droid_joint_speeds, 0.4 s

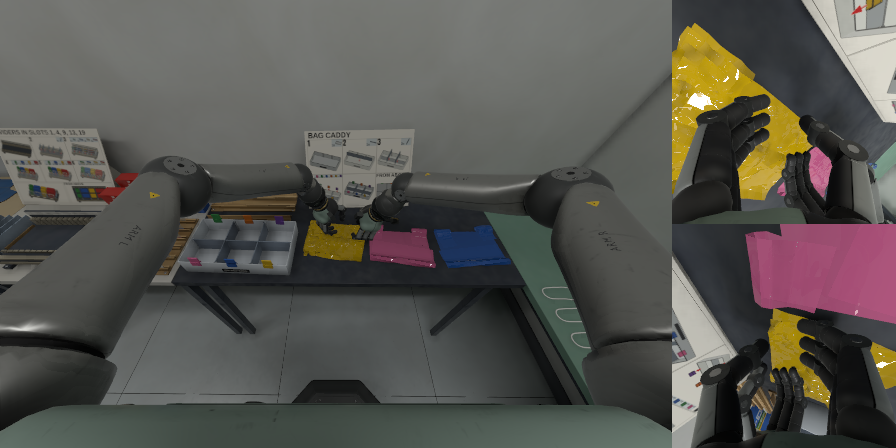R joints 86 26 -114 80 -39 -8 -40, 673 -88 790, 36 27 -89, -93 -1 -38, 35, tips 0 -27 145, 23 23 145, 0 26 147, -23 26 146. L joints 88 9 -122 60 -35 13 -85, 701 -1 786, 24 -35 -91, 51 -75 42, 33, tips 0 27 145, 23 -24 146, 0 -24 146, -23 -24 146. Torso joints 708. Base. Head 0 49. Camera 133 0 1432, 66 0 -75, 0 -100 0

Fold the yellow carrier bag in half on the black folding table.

[0.00, 0.00, 0.00, 0.00, 0.00, 0.00, 0.00, 0.72, 0.000, 0.000, 0.000, 0.000, 0.004, 0.003, 0.000, 0.000, 0.000, 0.000, 0.000, 0.000, 0.01, -0.02, -0.01, -0.02, 0.00, 0.04, -0.04, 0.71, 0.000, 0.000, 0.000, 0.000, -0.002, 0.002, 0.000, -0.003, 0.000, 0.000, -0.002, 0.002, 0.000, 0.000, 0.000, 0.000, 0.00, 0.00]
